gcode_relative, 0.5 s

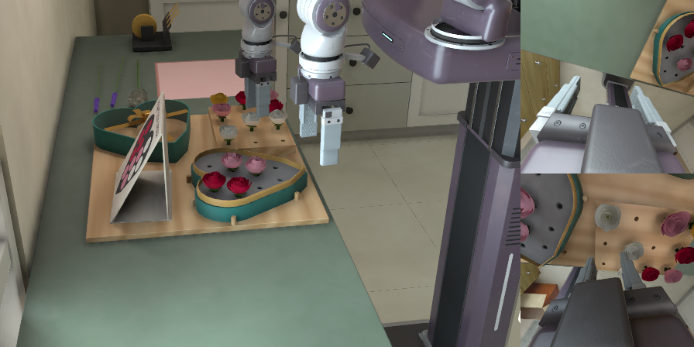R 349 -180 120, 0 1 -100, 27 -96 -1, 46. L 317 251 240, -1 0 -100, 10 -100 0, 94. Base. Camera 586 1281 769, -14 -86 -48, -99 16 1

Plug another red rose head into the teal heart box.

T1 G91 G1 X-49.2 Y-95.9 Z-5.7 A-0.1 B-0.4 C9.2 S49.8
T2 G91 G1 X0.0 Y-0.4 Z0.1
